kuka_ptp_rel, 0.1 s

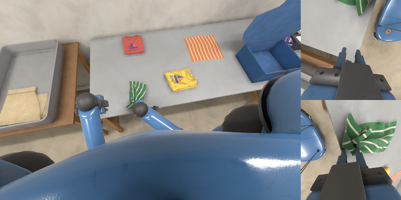R joints -45 -9 113 -17 -87 -46, 381 -5 827, 41 -1 -91, 91 0 41, 30. L joints -4 -12 136 -1 -109 -87, 386 200 928, 27 0 -96, -96 0 -27, 30. Torso joints 692. Base. Camera 88 -12 1594, 39 -8 -92, -20 -98 0

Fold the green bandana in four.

R: PTP_REL {A1 -0.04, A2 -0.03, A3 1.84, A4 0.73, A5 -2.30, A6 -0.39}
